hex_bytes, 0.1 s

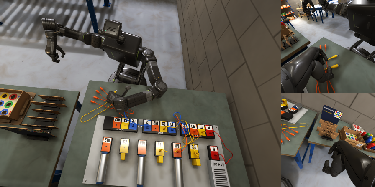R -496 757 654, 24 97 -9, -33 0 -94, 12, tips 18 27 106, 17 66 108, 7 43 74, -10 40 66, -21 39 59. L -98 852 425, 21 91 35, 86 0 -50, 12, tips 18 -28 107, 17 -67 108, 7 -43 74, -10 -40 66, -21 -40 59. Base. Camera 1742, 7 88 47, 100 -8 0

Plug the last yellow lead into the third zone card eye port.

800800800800800800DD98008008008008008008008008008008008008008008007D37EA88A7E784D830DE7800800800800800800800800800800800800800800800800800800
